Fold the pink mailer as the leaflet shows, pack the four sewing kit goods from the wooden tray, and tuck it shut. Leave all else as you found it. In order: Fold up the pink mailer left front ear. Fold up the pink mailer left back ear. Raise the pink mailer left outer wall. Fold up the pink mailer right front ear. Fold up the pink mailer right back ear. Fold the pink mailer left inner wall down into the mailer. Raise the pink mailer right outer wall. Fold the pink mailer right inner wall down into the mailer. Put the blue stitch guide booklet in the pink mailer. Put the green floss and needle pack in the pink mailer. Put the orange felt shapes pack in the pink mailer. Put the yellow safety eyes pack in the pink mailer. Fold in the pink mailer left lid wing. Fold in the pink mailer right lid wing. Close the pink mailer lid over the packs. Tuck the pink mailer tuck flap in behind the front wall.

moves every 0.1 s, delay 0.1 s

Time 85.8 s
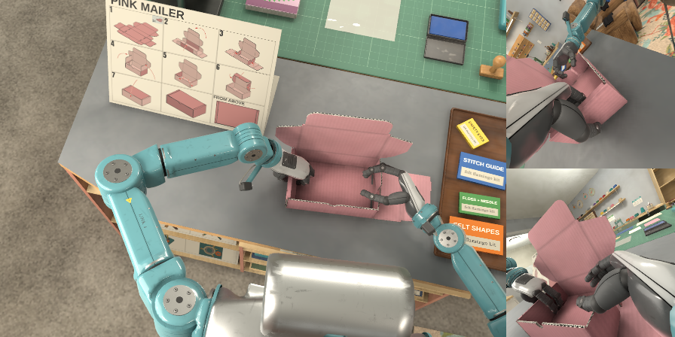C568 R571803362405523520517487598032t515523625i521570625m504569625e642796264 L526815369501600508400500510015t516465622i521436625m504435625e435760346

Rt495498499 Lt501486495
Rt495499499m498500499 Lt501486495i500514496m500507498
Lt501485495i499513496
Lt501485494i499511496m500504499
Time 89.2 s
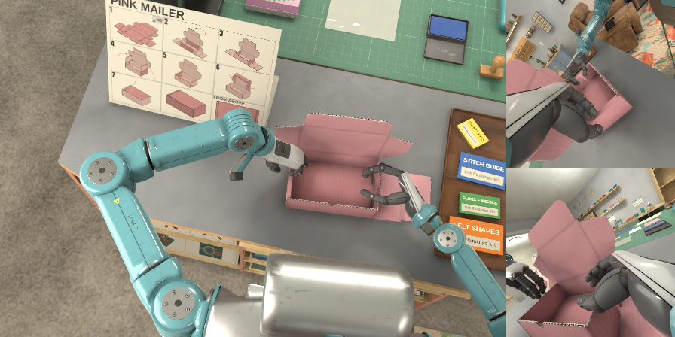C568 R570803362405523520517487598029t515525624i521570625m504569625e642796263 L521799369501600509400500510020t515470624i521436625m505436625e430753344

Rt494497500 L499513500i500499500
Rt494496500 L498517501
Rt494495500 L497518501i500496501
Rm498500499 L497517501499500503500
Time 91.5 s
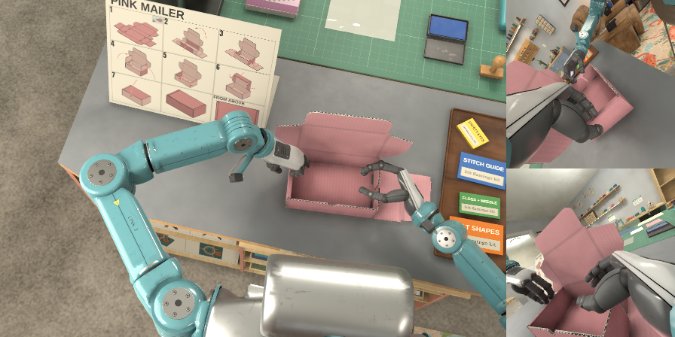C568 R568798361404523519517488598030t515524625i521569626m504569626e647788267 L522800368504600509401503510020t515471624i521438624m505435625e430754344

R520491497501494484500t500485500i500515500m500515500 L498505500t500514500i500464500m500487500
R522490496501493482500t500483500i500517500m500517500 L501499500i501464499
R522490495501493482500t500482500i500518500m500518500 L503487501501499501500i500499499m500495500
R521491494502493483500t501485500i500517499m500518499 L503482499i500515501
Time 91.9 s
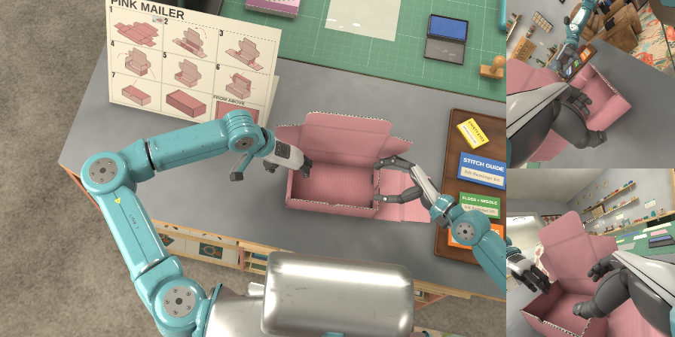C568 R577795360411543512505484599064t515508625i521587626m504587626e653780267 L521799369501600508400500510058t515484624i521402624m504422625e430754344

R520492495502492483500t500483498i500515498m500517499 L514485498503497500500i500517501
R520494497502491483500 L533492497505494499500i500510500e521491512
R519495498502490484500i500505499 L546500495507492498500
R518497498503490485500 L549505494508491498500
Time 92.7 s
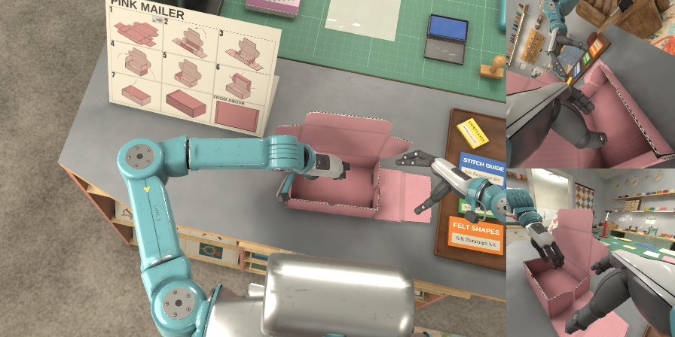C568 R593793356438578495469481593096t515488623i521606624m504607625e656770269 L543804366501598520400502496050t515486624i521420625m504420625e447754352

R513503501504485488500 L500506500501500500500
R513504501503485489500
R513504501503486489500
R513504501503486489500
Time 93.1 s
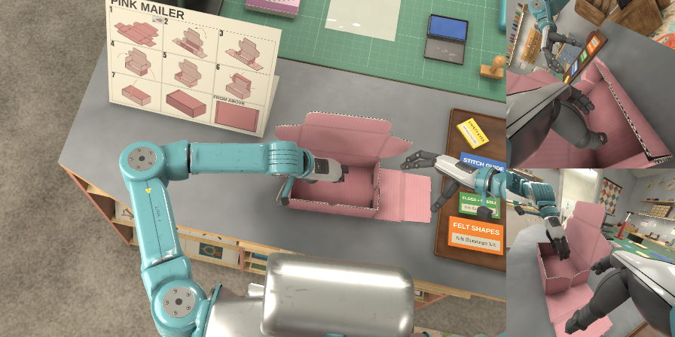C568 R600794356456589487444484581096t515488623i521606624m504607625e655769276 L543807366501598521400502495050t515486624i521420625m504420625e447757351

R513505501504485488500
R513504501504485488500
R512504500503486489500
R512504500503486489500
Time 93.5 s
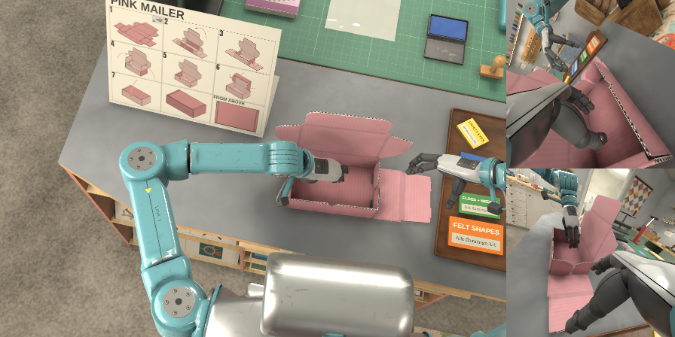C568 R606796357472595485428490569096t515488623i521606624m504607625e653768281 L543807366501598521400502495050t515486624i521420625m504420625e447757351

R512505500504485488500
R513505500504485488500
R513505500504486488500
R514506500504487487500
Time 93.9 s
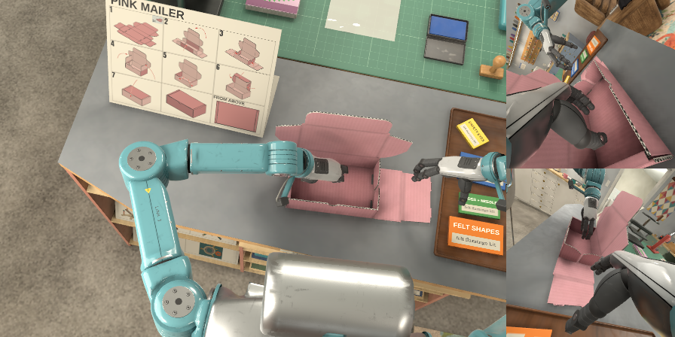C568 R612798356492599486414500551096t515488623i521606624m504607625e652766285 L543807366501598521400502495050t515486624i521420625m504420625e447757351

R515509498505488487500
R516510497506489486500
R517512497507490485500
R518513497508491485500
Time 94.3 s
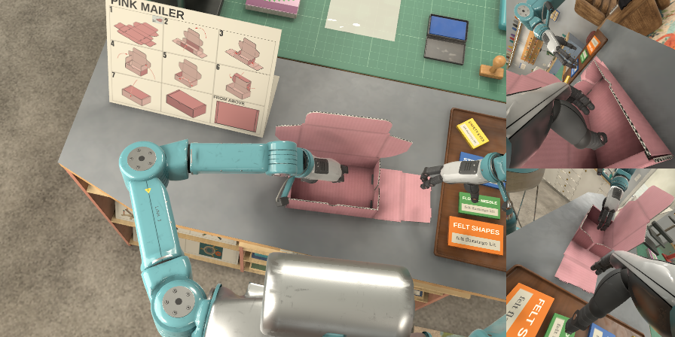C568 R620803356516599496408516535096t515488623i521606624m504607625e652765285 L543807366501598521400503495050t515486624i521420625m504420625e447757351

R518515496508492485500
R519516496509493485500
R514513497507495489500
R507506498504498495500
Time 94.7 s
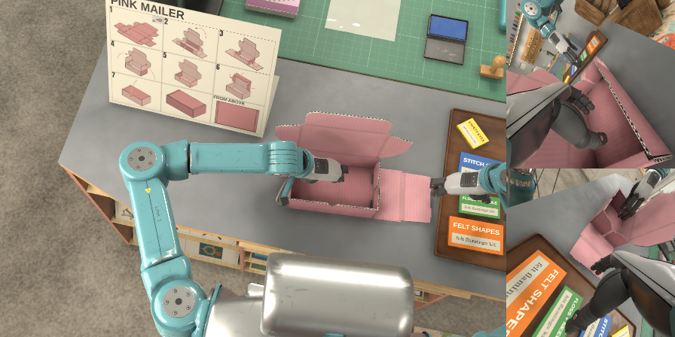C568 R628808355535593510409531529096t515488623i521606624m504607625e654765280 L543807366502598521400503495050t515486624i521420625m504420625e447757351

hold
R500500500
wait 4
R499499498 L500499499
hold
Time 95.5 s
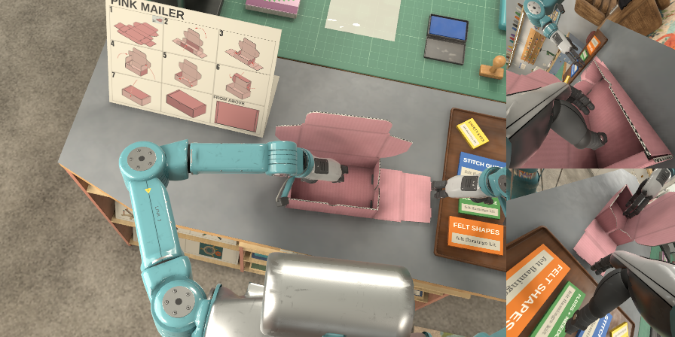C568 R628809355536593511410532529096t515488623i521606624m504607625e655765279 L543807366501598521400503495050t515486624i521420625m504420625e447757351

hold
hold
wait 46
R500501500 L499503500
R500509500499499499500 L499517500
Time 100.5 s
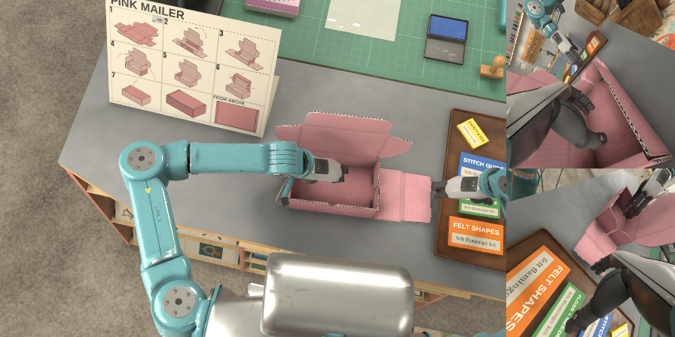C568 R628808354536593511410532529096t515488623i521606624m504607625e655765279 L543807366502598521400503495050t515486624i521420625m504420625e447757351

R500516499 L500531500e501513498
R499513499 L500528500
R500505500 L500516500
R500502500 L500510500
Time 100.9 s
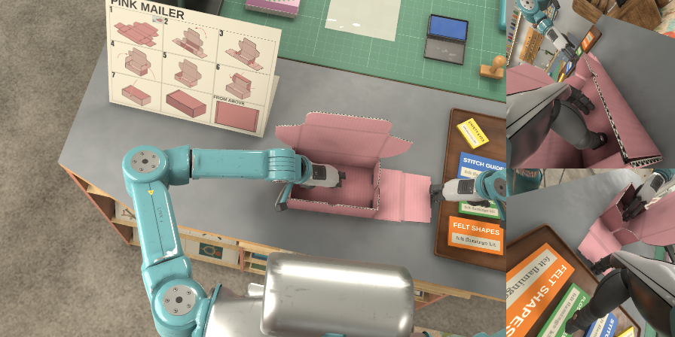C568 R628813354536593511410532528096t515488623i521606624m504607625e655766279 L543816366502598521400503495051t515486624i521420625m504420625e447761351

L499513501
R498502501
R496502502
R495502502i501501500 Lt502497501
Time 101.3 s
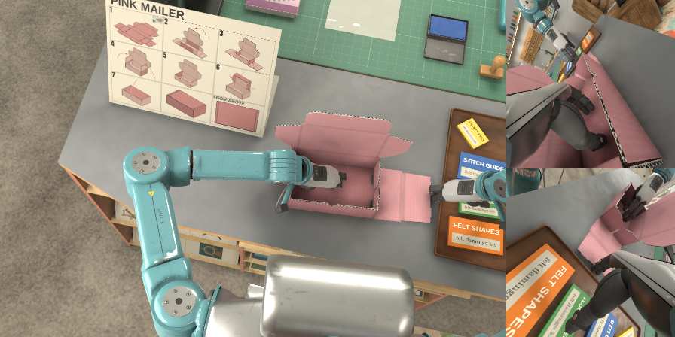C568 R627813354536593511410532528096t515488623i520604625m504607625e654767279 L544816366501598522400503495052t514487624i521421625m504420625e448761351

R495503502500500501500i502503499e501498501
R499505501501500506500 Li501499501
R502507500503500512500 Lt502497501
R503506499503500512500i502505498
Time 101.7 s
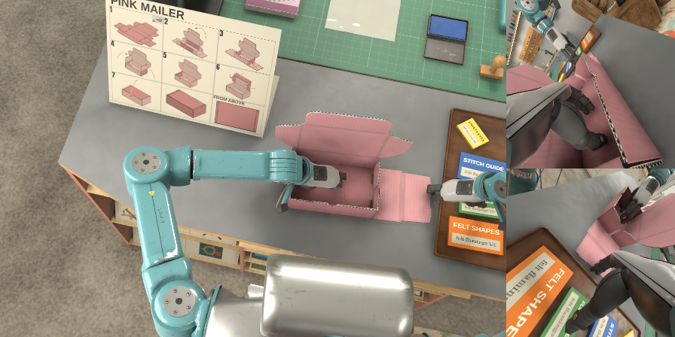C568 R626814354531594512408526529096t515488623i521602625m504606625e655766278 L544816366501598522400502495051t514487624i521422625m504420625e448761351

R502502500503500509500i502507497 Lt502496501i501498501
R501498501502500507500 Lt503496500
R500496501502500506500i501508497 Lt503495500i501497500
R500496501502499507500i501509496
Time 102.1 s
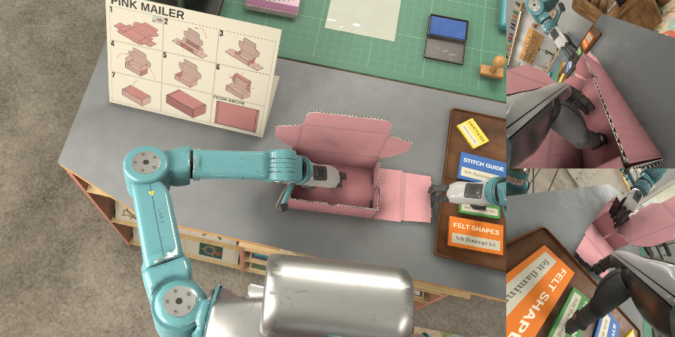C568 R627814354518597516405513530096t515488623i522601626m504607625e656767274 L544816366501598522400503495051t514487625i521422626m504420625e447761351

R499496501503499509500i501510496 L498514501
R499494501503500511500i501511496
R498494501503500513500i501513495 Lt503495500
R495493502504500515500i501514495
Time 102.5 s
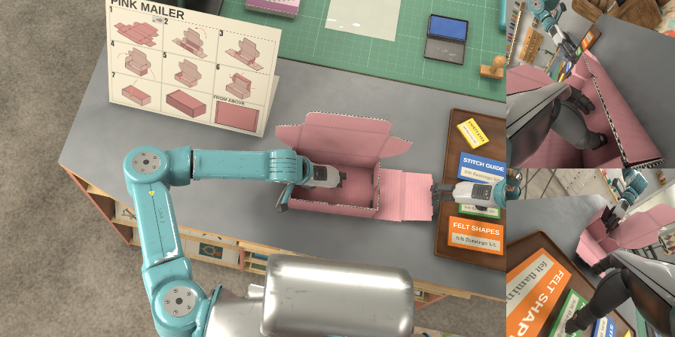C568 R627812354503598521405496530096t515488623i521602626m504607625e657767270 L544816366501598522400502495051t515487625i521421625m504420625e448761351

R493492502505500517500 Lt503494500
R492493502505500515500i501514494 Li500497500
R493495503504500513500i501513494
R493497503503500511500i501509496
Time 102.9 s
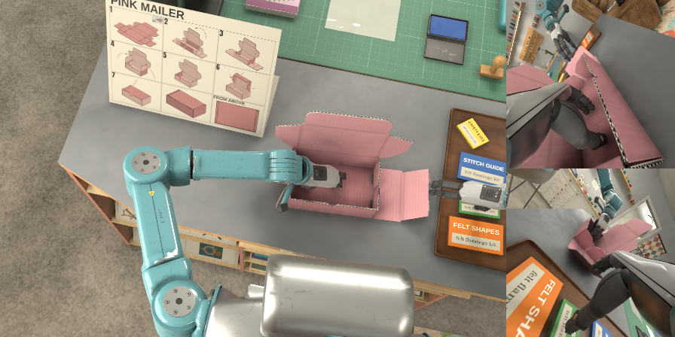C568 R624808354484595527407476529096t515488623i522611622m504607625e657769268 L543816366501598522400502495051t514487624i521421625m504420625e447761351

R494496503503500511500i499496502 Lt504494500
R490492503503500511500i499491504
R484487504503500511500i499491504
R478485504503500509500i500495502
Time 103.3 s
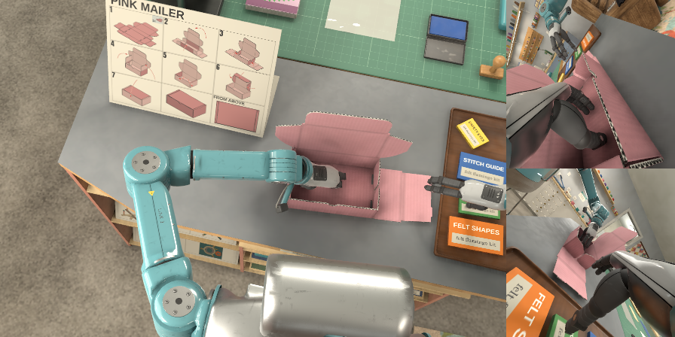C568 R618804355468589531413459527096t515488623i521608623m504607625e656772266 L543816366501598522400502495051t514486624i521420625m504420625e448761351

R475485504502500506500e500499501 Li501498501
R474488504
R473490505500500501500
R473492505500500502500 Lt504493500
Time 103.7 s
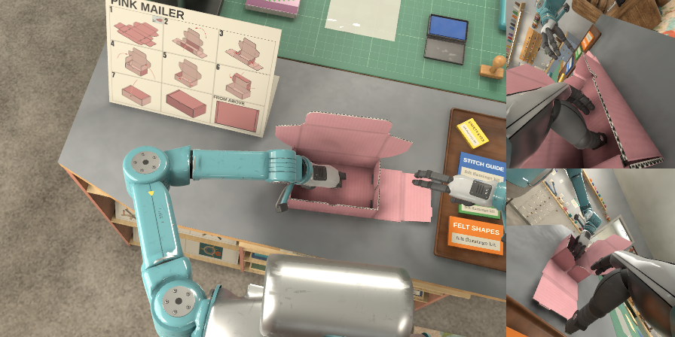C568 R608799356463587533415454527096t515488623i521606624m504607625e656772267 L543816366501598522400502496051t515486624i521421625m504420625e447761351

R474494505501500502500
R473495505501500502500
R472497505501500502500 Lt505493500
R472500505
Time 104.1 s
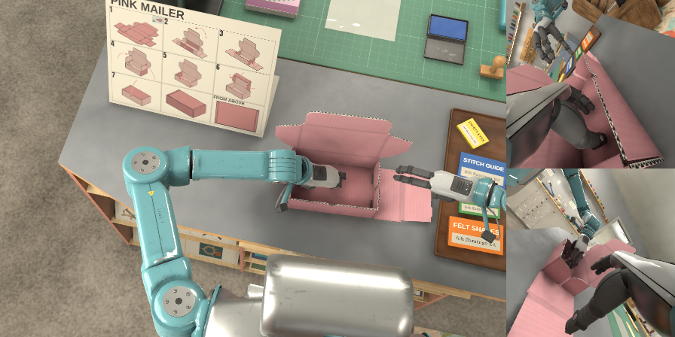C568 R595796358461585534417451526096t515488623i521606624m504607625e655774271 L543816366501598522400503496051t515486624i521421626m504420625e447761351

R474502505500500501500e496503510
R484501504
hold
hold
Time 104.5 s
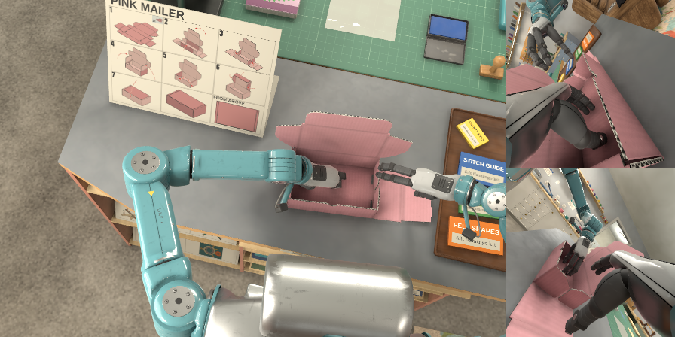C568 R587796359460585534417451526096t515488623i521606624m504607625e653775274 L543816366501598522400503496051t515486624i521421626m504420625e447761351

R501502501
Lt505492500
hold
R501501502 Li500497500
R502502503
Li500498500
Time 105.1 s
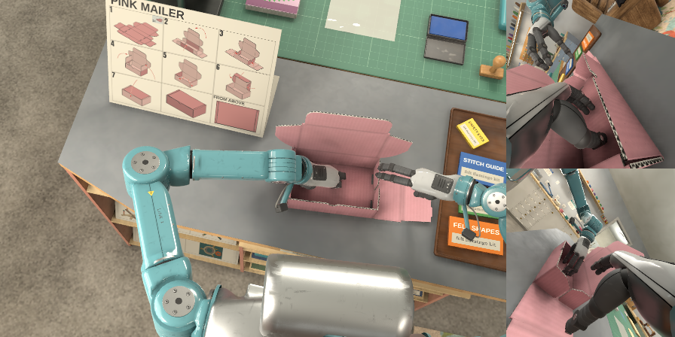C568 R588796359460585534417451526096t515488623i521606624m504607625e653775274 L543816366501598522400502496051t515486624i521421626m504420625e447761351

R501502502
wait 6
R501501502 Lt505492499
hold
hold
hold
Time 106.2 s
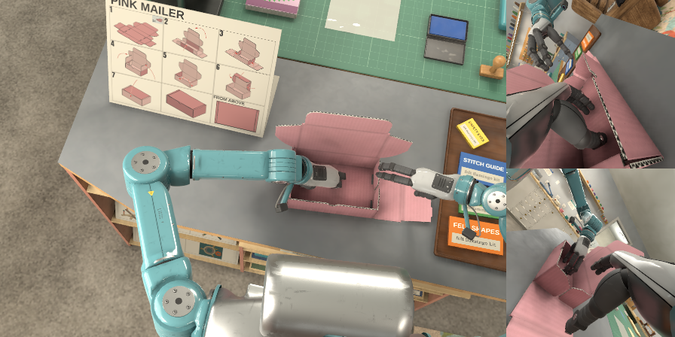C568 R588796359460585534417451526096t515488623i521606624m504607625e653775274 L543816366501598522400502496051t515486624i521420625m504420625e447761351

Lt505492500i500499500
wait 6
Li499500501
Lt506491500
hold
hold
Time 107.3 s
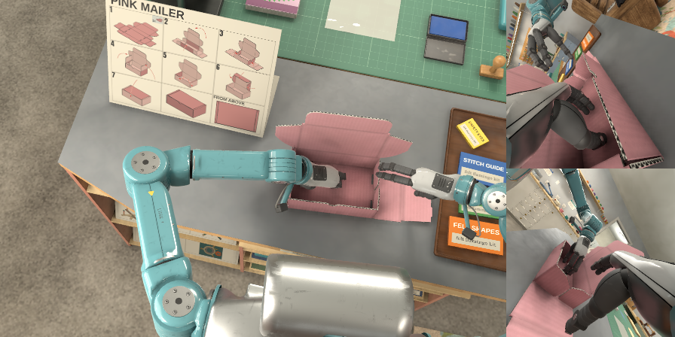C568 R588796359460585534417451526096t515488623i521606624m504607625e653775274 L543816366502598522400503496051t515486624i521421626m504420625e447761351

Lt506491500i500499500
hold
hold
Lt506491500
hold
hold
hold
hold
hold
Lt507491500i501500500
hold
hold
hold
hold
hold
hold
Lt506491499i500501500
Li499501500
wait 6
Lt506490500i500501501
hold
hold
hold
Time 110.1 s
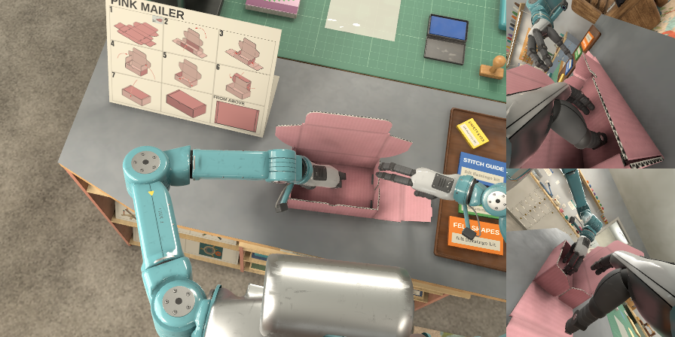C568 R588796359460585534417451526096t515488623i521606624m504607625e653775274 L543816366502598522400503496051t515486625i521421626m504420625e447761351

Lt506490499
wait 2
Li500501500
hold
Li500501499
Lt506489499
hold
Li500501500
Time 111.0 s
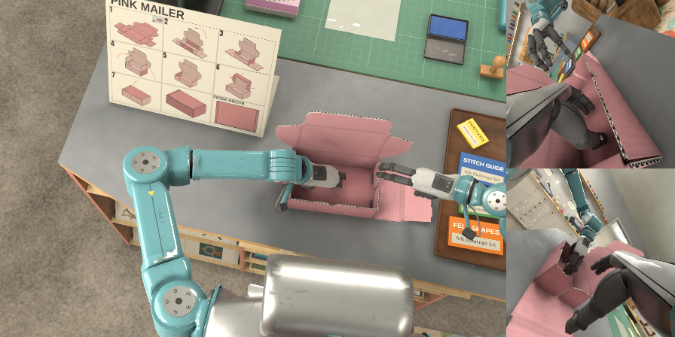C568 R588796359460585534417451526096t515488623i521606624m504607625e653775274 L543816366501598522400502496051t515486624i521420625m504420625e448761351

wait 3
Li500502500
hold
Li500502501
hold
hold
Li500502500
hold
Lt507490500
hold
hold
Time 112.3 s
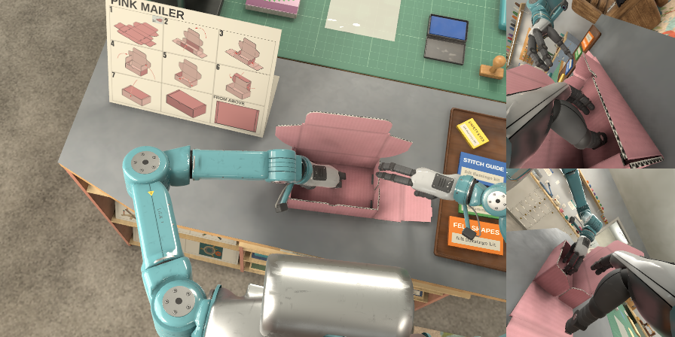C568 R588796359460585534417451526096t515488623i521606624m504607625e653775274 L543816366501598522400502496050t515486625i521421625m504420625e447761351

hold
hold
hold
hold
hold
hold
Lt506490499
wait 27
Li499502500
hold
hold
hold
Li500502500
hold
hold
hold
Li501502500
hold
hold
hold
hold
hold
hold
hold
hold
hold
hold
hold
hold
hold
R519493499498500494500
R537486497496499487500
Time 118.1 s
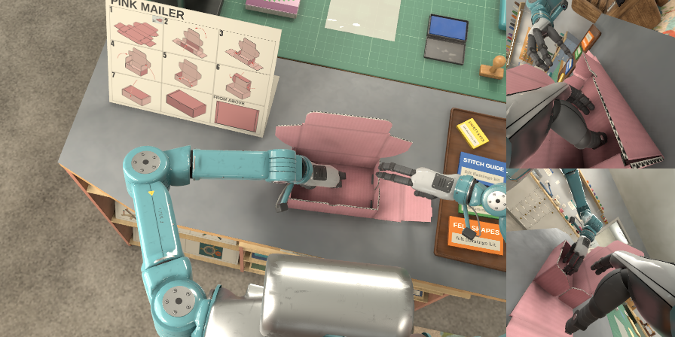C568 R588796359461585534417451526096t515488623i521606624m504607625e653775274 L543816366501598522400502496050t515486624i521421625m504420625e447761351

R545482496495500484500
R543484497494500483500 Lt505491500
R538491497494500483500
R532499498494500483500
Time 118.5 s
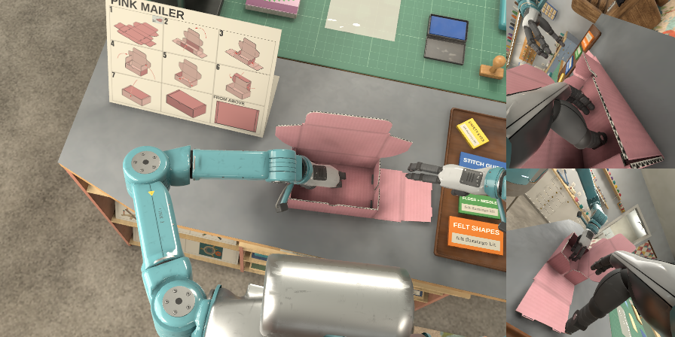C568 R607789357482594528408474528096t515488623i521606624m504607625e657766273 L543816366501598522400502496050t515486624i521421625m504420625e447761351

R526507499494500483500
R522512500494500483500 Li500502501
R518516500495500483500e499493507
R517518500495500483500e499494507
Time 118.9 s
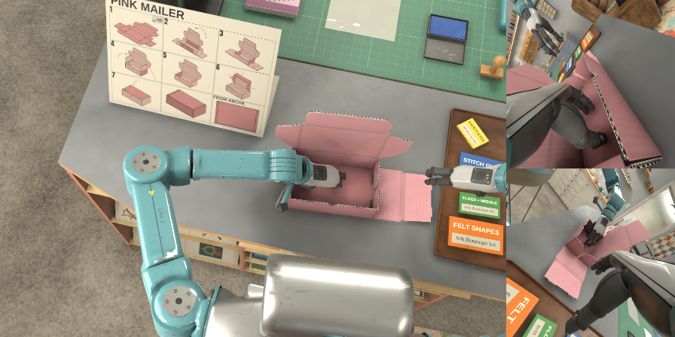C568 R620794355508598519404502529096t515488623i521606624m504607625e657761276 L543816366501598522400502496050t515486625i521421626m504420625e447761351

R516518500495500483500
R516520500495500483500 Li500501500
R514527500495500485500
R511533500496500489500
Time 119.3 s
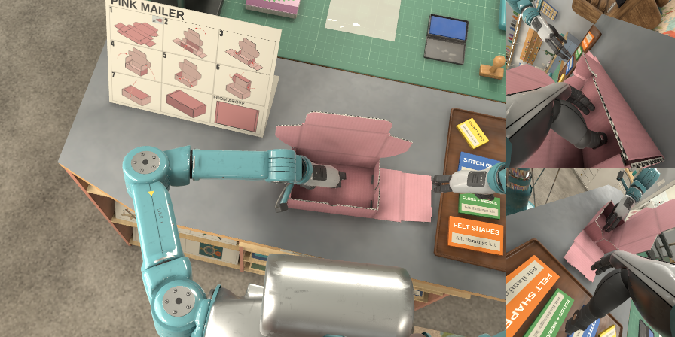C568 R627802354531594512408527528096t515488623i521606624m504607625e656761279 L543816366502598522400503496050t515486625i521421626m504420625e447761351

R506524501498500494500 Li500501499
hold
R501502502
Li500501500
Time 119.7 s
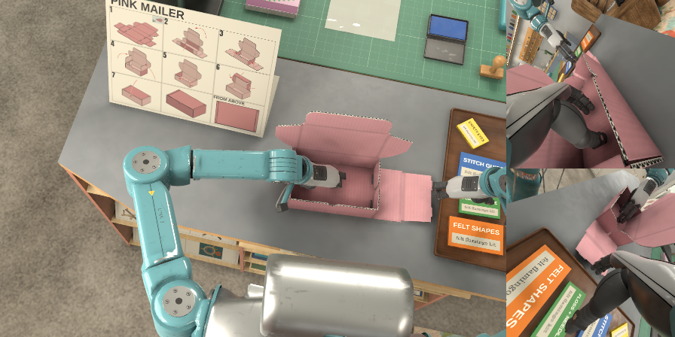C568 R629808354536593511410532528096t515488623i521606624m504607625e655762279 L543816366501598522400502496050t515486625i521421625m504420625e448761351

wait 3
R500501501 Li501501500
hold
Lt505492499i501500500
hold
hold
Lt504492500
Li500501501
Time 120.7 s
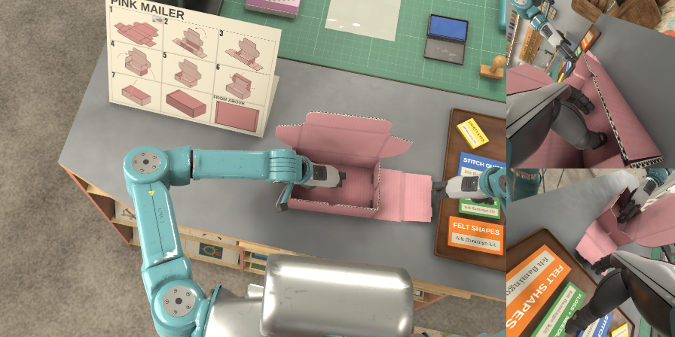C568 R629808354536593511410532528096t515488623i521606624m504607625e655763279 L543816366501598522400502496050t515486624i521421626m504420625e448761351

hold
hold
hold
hold
Li500499500
hold
hold
Li501499500
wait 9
Lt504493500
hold
hold
Li501499501
hold
hold
hold
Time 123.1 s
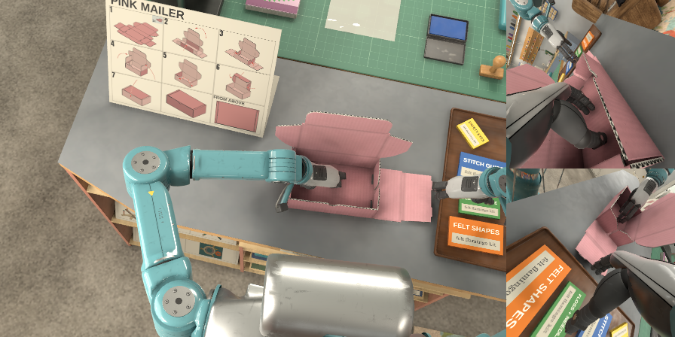C568 R629808354536593511410532528096t515488623i521606624m504607625e655763279 L543816366501598522400502495050t515486624i521421626m504420625e447761351

hold
Li500498500
hold
hold
Li501498500
hold
hold
Li501498500
hold
hold
Li501498500
hold
Lt504494500
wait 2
R499510502 Li500498501
R498519502500500501500
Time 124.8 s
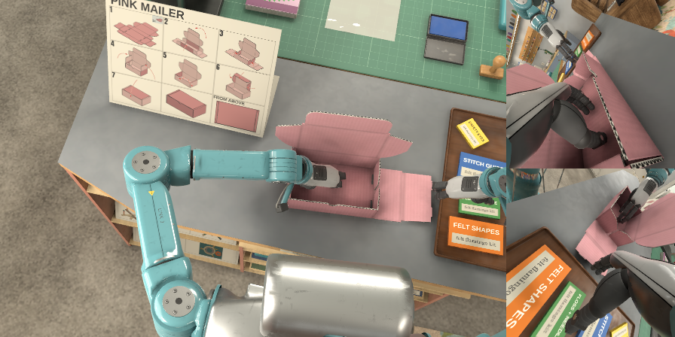C568 R629808354536593511410532528096t515488623i521606624m504607625e655763279 L543816366501598522400502495050t515485624i521421625m504420625e448761351

R497516501
R496507501
R495503502
R495504502500500501500i500501500
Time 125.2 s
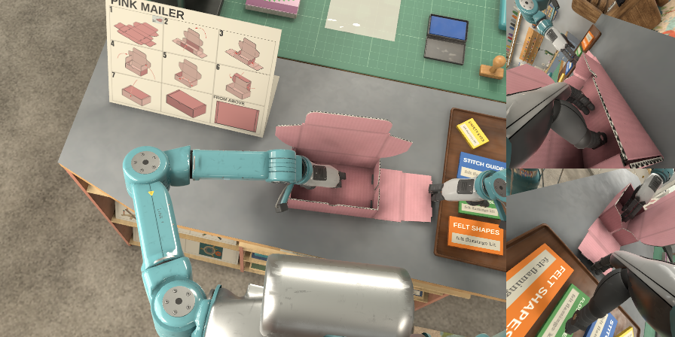C568 R627813354535593511409531528096t515488623i521605624m504606625e655764279 L543816366501598522400502496050t515486624i521421626m504420625e447761351

R498506501501500506500m501502500
R501508500503500512500i500504499m501504500 Li501497500
R502507500503500512500i500505498
R500503501503499509500i500506498m501506499
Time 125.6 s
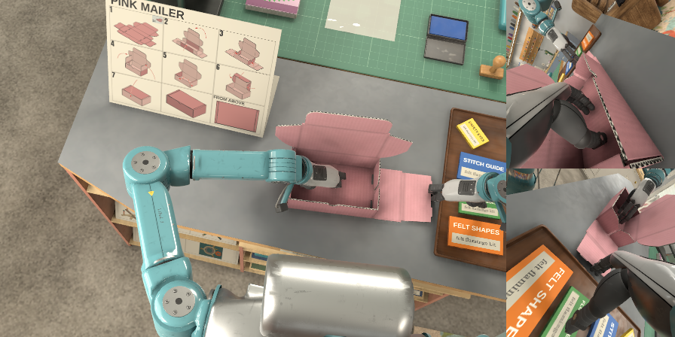C568 R627814354527595513407523530096t515488623i521602625m504603626e656765277 L543816366501598522400502496050t515486624i521421626m504420625e447761351

R499499501502499507500
R499497501502500507500i501507497m501506498 Lt504494500
R498497501502500508500m500506499
R498496501502499509500i501507497m500506499
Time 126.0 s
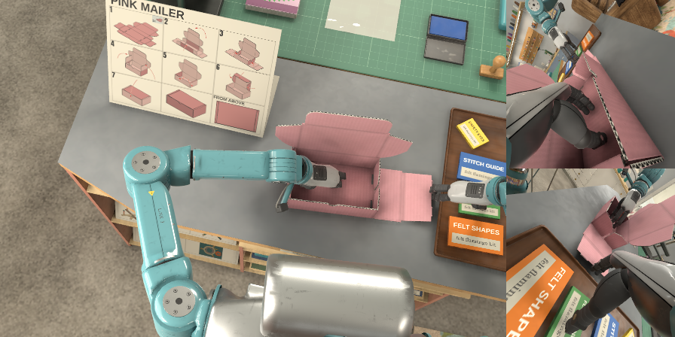C568 R627814354515597517405509530096t515488623i521603625m505605625e657766273 L543816366501598522400502495050t515486624i521421625m504420625e447761351

R498495501503499511500i501508497
R497494502504499513500m500506499 Li501497501
R495494502505500515500i501507497
R494493502505500516500
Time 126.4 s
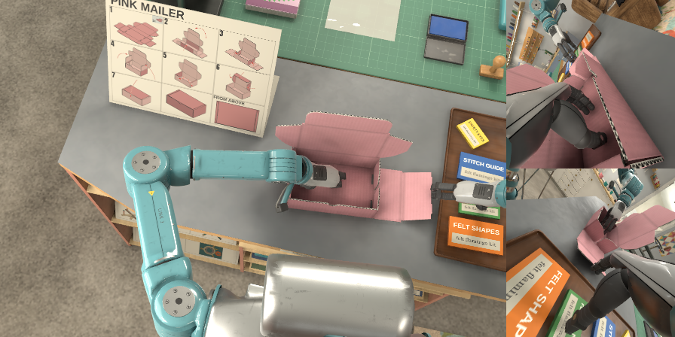C568 R626811354499598522405492530096t515488623i521606624m505608625e657767269 L543816366501598522400502495050t515486624i521421625m504420625e447761351

R494494502504500515500m499502499e501502494
R494495502504500513500 Li501496500
R494496502503500511500m499501499
R493495503503500511500i500501500
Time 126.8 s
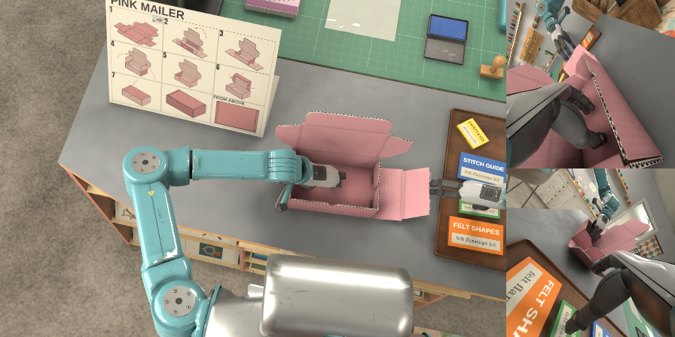C568 R623809355482594528408474529096t515488623i522607624m504609625e658768268 L543816366501598522400503495050t515486624i521421626m504420625e447761351

R489491503503500511500i500499500m499500500 Lt504495500
R484487504504500511500
R478485504503499509500
R475486505502500506500m501500500
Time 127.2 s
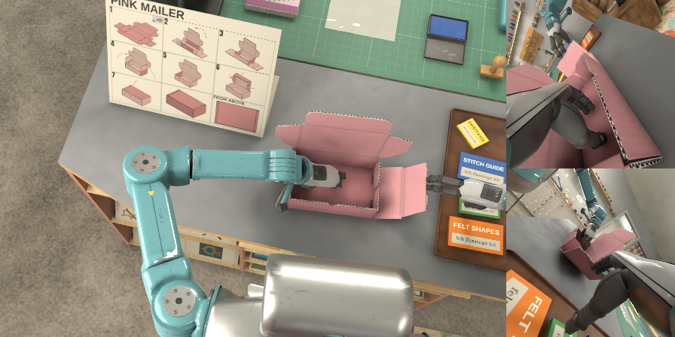C568 R618804356467589532413458527096t515488623i522606624m503607625e657770267 L543816366501598522400502495050t515485624i521421625m504420625e447761351

R473488505
R473491505500500501500
R473492505500499502500i500501500m500499500
R473493505
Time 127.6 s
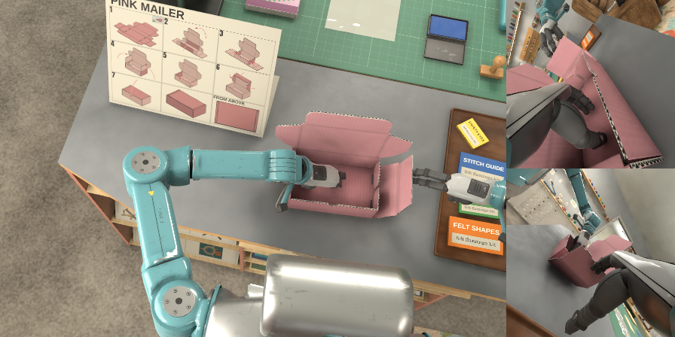C568 R605798357462586534416453526096t515488623i521605624m504607625e656771269 L543816366501598522400502495050t515485624i521421625m504420625e447761351

R473495505501500502500m500499501e498500507
R472498505501500502500
R472500505500500502500i500501499
R474501505
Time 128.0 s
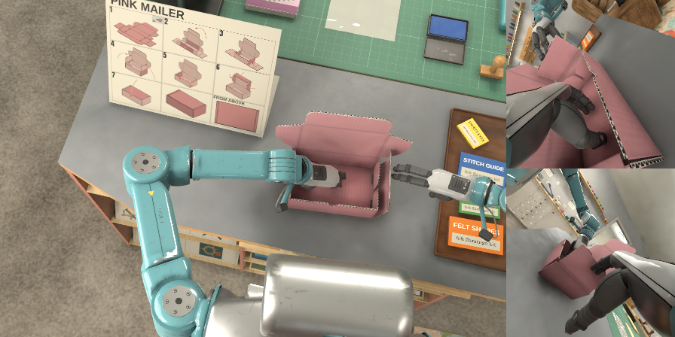C568 R595796359460585534417450526096t515488623i521605624m504607625e655772271 L543816366501598522400502495050t515485624i521421625m504420625e447761351

R484502503
Ri500499500
R500501501i499496502
Ri500494502
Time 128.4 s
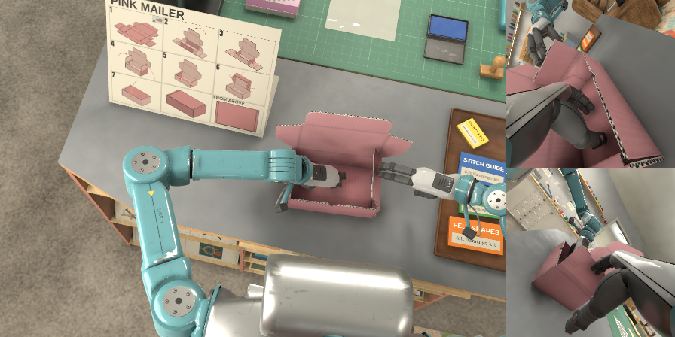C568 R588796359459585534417450526096t515488623i521605624m504606626e654773274 L543816366501598522400502495050t515485624i521421625m504420625e447761351

Ri500494502 Lt504495501
Ri500497500
Ri500498500
hold
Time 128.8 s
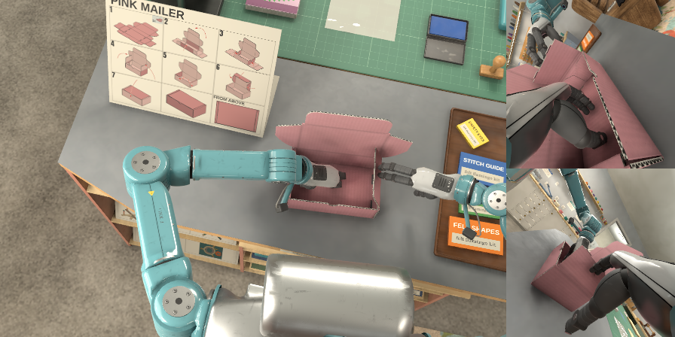C568 R588796359459585534417450526096t515488623i520599626m504606626e654773274 L543816366501598522400502495050t515485625i521420625m504420625e448761351

hold
Ri500499501 Lt504496500
Ri500498501 Li500497500
Ri501497501
hold
